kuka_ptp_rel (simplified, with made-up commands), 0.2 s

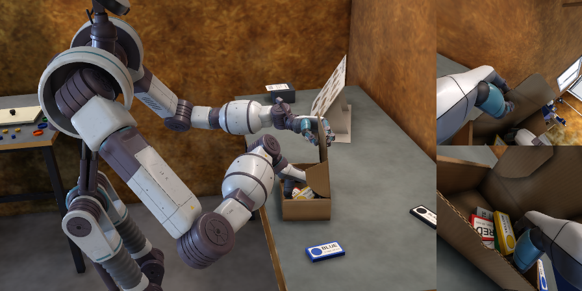R joints 51 32 -65 109 5 -93 57, 633 -98 24, 4 -31 -95, 100 -3 5, 48, tips 18 25 153, 28 94 154, 6 93 154. L joints 37 32 -29 90 115 -37 2, 718 53 193, -12 -98 -17, -98 14 -15, 1, tips 22 -50 151, 31 -73 153, 6 -72 153. Torso joints 540. Base. Camera 317 -1325 946, 3 88 -47, 99 -7 -7

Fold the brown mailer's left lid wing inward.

R: PTP_REL {A1 0.88, A2 0.03, A3 -0.16, A4 0.62, A5 0.73, A6 -0.90, A7 0.02}
R: GRIP(47.9)
L: GRIP(0.0)
